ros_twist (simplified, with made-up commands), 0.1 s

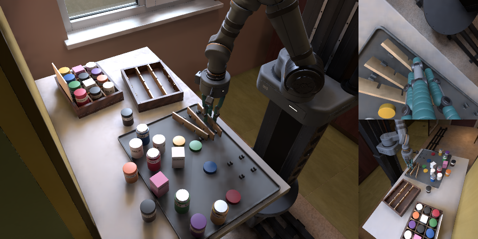R 345 -95 32, 0 0 -100, -100 9 0, 25. Camera 853 464 779, -38 -58 -72, -84 53 2

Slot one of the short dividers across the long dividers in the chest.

twist: {linear: {x: 0.000, y: 0.000, z: 0.000}, angular: {x: 0.00, y: 0.00, z: 0.00}}
gripper: {position: 0.000}
